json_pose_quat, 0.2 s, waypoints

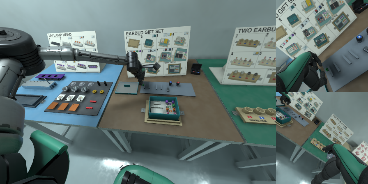R 302 -422 235, 0 0 -100, 98 21 0, 96, tips 15 -12 123, 21 106 124, 4 106 125, -13 107 122, -28 104 102. L 591 197 36, -1 0 -100, -99 -16 1, 8, tips 17 -31 106, 18 -63 108, 6 -44 74, -10 -40 66, -21 -39 60. Base. Camera 172 32 422, 62 30 -72, 36 -93 -8
{"right": {"position": [0.302, -0.422, 0.235], "rotation": [0.000, 0.627, 0.779, 0.000], "gripper": 0.096, "thumb": [0.015, -0.012, 0.123], "index": [0.021, 0.106, 0.124], "middle": [0.004, 0.106, 0.125], "ring": [-0.013, 0.107, 0.122], "little": [-0.028, 0.104, 0.102]}, "left": {"position": [0.591, 0.197, 0.036], "rotation": [0.003, 0.760, -0.649, -0.003], "gripper": 0.008, "thumb": [0.017, -0.031, 0.106], "index": [0.018, -0.063, 0.108], "middle": [0.006, -0.044, 0.074], "ring": [-0.010, -0.040, 0.066], "little": [-0.021, -0.039, 0.060]}, "base": [0.000, 0.000, 0.000]}

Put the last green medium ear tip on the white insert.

{"left": {"position": [0.593, 0.197, 0.024], "rotation": [0.003, 0.756, -0.654, -0.003], "ring": [-0.010, -0.040, 0.067], "little": [-0.021, -0.039, 0.059]}}
